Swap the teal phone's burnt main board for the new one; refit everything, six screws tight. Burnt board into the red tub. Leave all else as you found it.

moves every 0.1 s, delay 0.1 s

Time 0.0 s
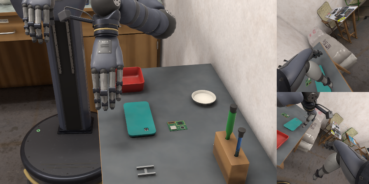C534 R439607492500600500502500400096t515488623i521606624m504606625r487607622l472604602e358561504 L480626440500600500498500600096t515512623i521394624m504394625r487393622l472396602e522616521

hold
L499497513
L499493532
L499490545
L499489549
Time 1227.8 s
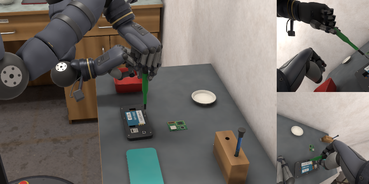C534 R507617445496599486589498455003t516534624i516559625m506545563r490543556l478542550e436592404 L506632475584549524449586503000t521456580i518452625m506457574r490460567l478461560e440596537

R500502500
R500502500
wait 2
R500502500
R500503500
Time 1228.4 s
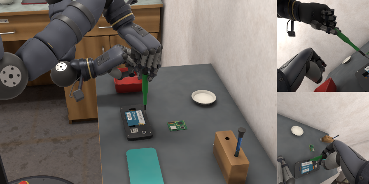C534 R507618445496599486589497455003t516534624i516559625m506545563r490543556l478542550e436593404 L506632476584549524449586503000t521456580i518452625m506457574r490460567l478461560e440596537

hold
R499503500500499500500
R499503500500493500500
R499503499500485500500
R499503499500476501500e496494471
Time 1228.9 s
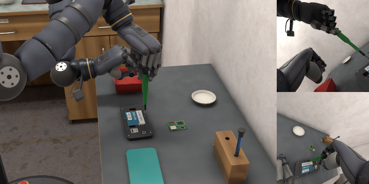C534 R507618445497599486592497461002t516534624i516559625m506545563r490543556l478542550e436592403 L506632476584549524449586503000t521456580i518452625m506457574r490460567l478461560e440596537

R499503499500470501500
R499503499500467500500
R499503499500466500500
R499503499500466501500e500481461
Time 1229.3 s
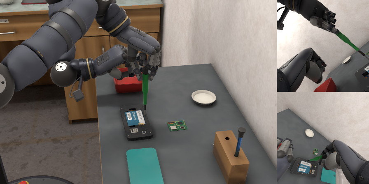C534 R507618445504599485599497510002t516534624i516559625m506545563r490543556l478542550e434587386 L506632475584549524449586503000t521456580i518452625m506457574r490460567l478461560e440596537

R499503499500466501500
R499503499500465500500
R499503499501466500500
R499503499501473501500
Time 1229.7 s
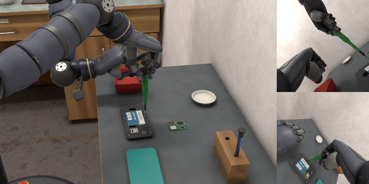C534 R507618445510599488586497552002t516534624i516559625m506545563r490543556l478542550e435580375 L506632475584549524449586503000t521456580i518452625m506457574r490460567l478461560e440596537

R500503499500481501500
R500503499500489500500
hold
hold
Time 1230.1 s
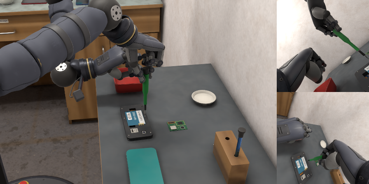C534 R508618445513599491571497571002t516534624i516559625m506545563r490543556l478542550e437574368 L506632476584549524449586503000t521456580i518452625m506457574r490460567l478461560e440596537

hold
R499503499500493501500
R499503499500485501500
R500503499500476501500
